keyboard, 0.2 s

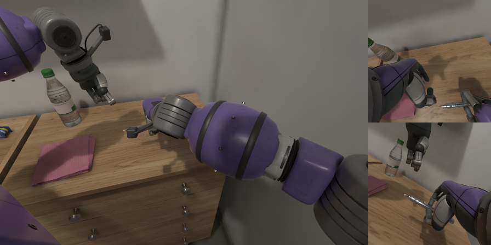R -103 356 410, -22 93 28, -30 -34 89, 1, tips 19 34 107, 20 55 108, 6 45 62, -10 43 56. L -207 300 436, 42 88 -23, 47 -43 -77, 10, tips 17 -29 106, 18 -65 107, 6 -43 74, -10 -40 66. Camera 453, 0 64 77, 100 0 0

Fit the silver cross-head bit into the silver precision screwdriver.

R> a8 f39 s20 k5 e2 j2 x1 thumb 0 -1 1 index 0 1 0 L> a11 r2 s2
